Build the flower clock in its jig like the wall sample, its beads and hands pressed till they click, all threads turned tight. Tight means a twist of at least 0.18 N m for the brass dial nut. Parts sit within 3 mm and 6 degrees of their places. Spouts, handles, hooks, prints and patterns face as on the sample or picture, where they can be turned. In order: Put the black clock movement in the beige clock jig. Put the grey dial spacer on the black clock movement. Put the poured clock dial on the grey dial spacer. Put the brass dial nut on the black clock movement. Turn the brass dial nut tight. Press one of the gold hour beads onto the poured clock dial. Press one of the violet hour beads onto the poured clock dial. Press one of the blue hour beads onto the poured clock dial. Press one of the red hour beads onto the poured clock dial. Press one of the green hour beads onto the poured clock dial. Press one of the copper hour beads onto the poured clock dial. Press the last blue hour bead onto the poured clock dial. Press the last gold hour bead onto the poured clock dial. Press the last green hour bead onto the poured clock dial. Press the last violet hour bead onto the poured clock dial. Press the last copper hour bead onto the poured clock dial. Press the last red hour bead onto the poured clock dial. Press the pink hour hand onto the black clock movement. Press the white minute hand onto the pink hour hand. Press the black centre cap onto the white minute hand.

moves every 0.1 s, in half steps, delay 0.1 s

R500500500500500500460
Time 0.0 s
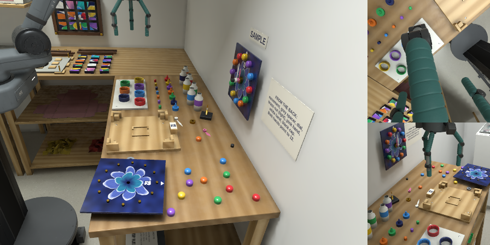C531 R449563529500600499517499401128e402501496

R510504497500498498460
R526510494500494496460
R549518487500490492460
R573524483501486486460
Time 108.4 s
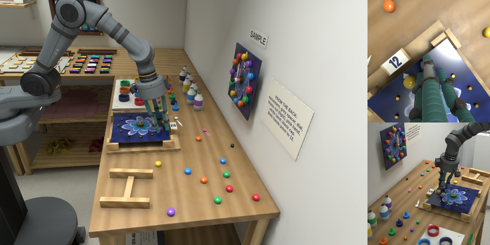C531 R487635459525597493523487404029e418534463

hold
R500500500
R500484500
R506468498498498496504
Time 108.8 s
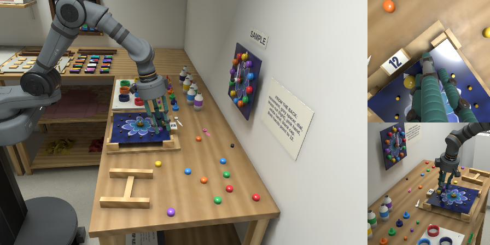C531 R487635459525597493523487404037e418534463

R529462484498496492500
R558470470497494490500
R581490457499492490500
R593504450499492488500
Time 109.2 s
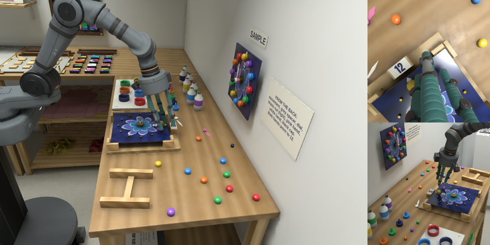C531 R493628456530595493525485404041e418533461

R595510450497492486500
R595514450497492486500
R597516452497492486500
R597516450499492486500
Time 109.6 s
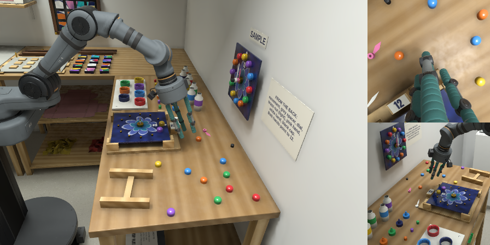C531 R513629445537593493529481406041e430542453

R595516452499492486500
R593518450497492486500
R589518454497492486500
R580516461499494486500
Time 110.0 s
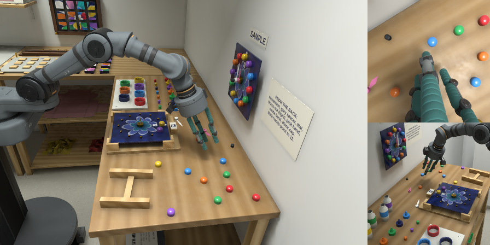C531 R534633435545589494533477408042e443557445

R556516472499496490500
R533516486500496492500
R516512495
R508506498
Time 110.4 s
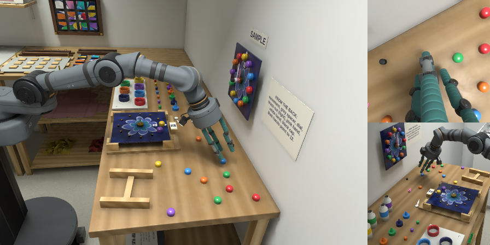C531 R546637429550586495535475410042e450571439

hold
R502500500
hold
hold
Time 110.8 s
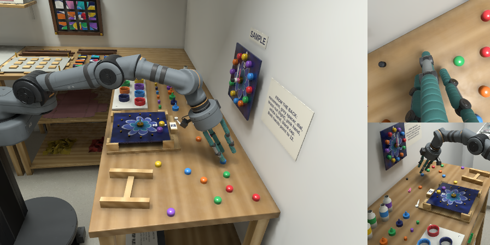C531 R547638428551586495535474410042e450572439

R502514502
R502530504
R502534504
R502526502
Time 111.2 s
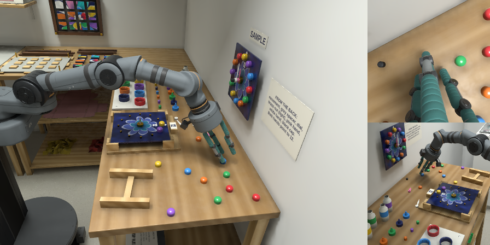C531 R547640429551586495535474410041e450573439

R502514502
R500508502
hold
hold
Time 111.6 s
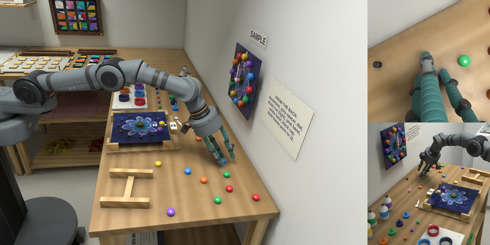C531 R547644429551586495535474410042e451575439

hold
R500500500500500500485
hold
hold
hold
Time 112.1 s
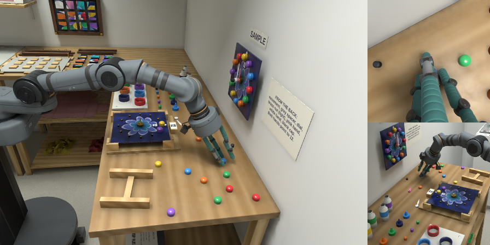C531 R547644429551586495535474410035e451575439

hold
hold
hold
R500500500500500500497
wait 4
R500484500500500500490
R496468500500500500490
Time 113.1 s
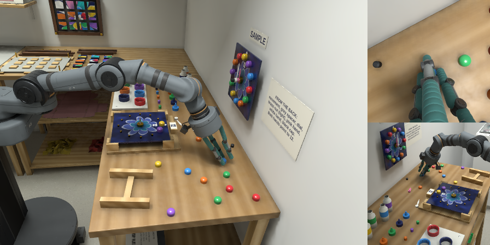C531 R547644429551586495535474410028e451575439

R474458508500500500490e479446517
R449458517
R426462527
R410470528
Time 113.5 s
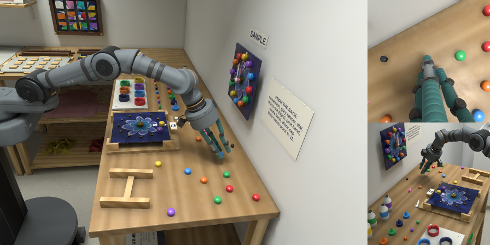C531 R542637431552585496535474410027e446563442

R403478526
R406480528
R406484530
R406486530
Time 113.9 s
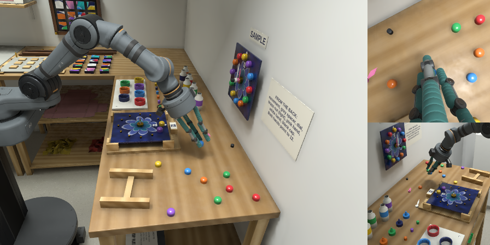C531 R522630437553585495535474410027e431543449

R404488530500502504500
R404490530
R404494530
R406498528
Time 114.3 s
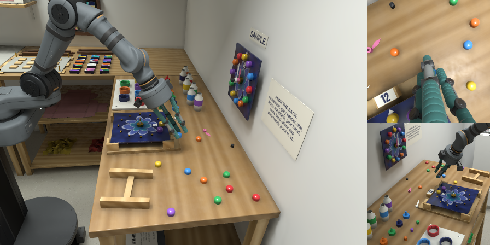C531 R502627443553585495534474410027e415532455

R414500527
R425502525
R449510515
R472516508
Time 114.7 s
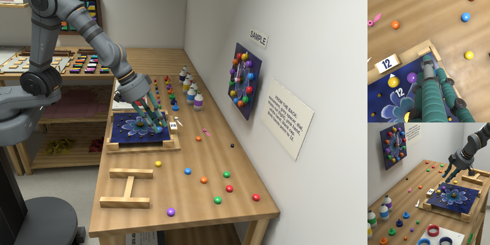C531 R484626449552585495534474410027e400526459

R490514503
hold
R500502500
hold
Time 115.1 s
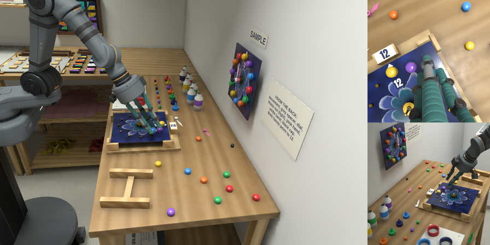C531 R480629450551586495534474410027e399526460

hold
hold
R498512502
R496522502
R498522500
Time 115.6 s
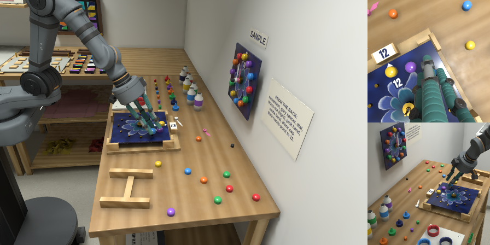C531 R480630450551586495534474410027e400526460

R500514500
R498508500
hold
R500500500
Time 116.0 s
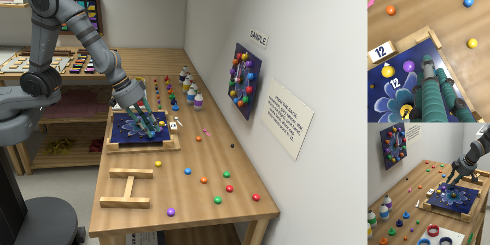C531 R479633450551586495534474410027e402526459

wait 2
R500506500
R500514500
R498518500
R498524500
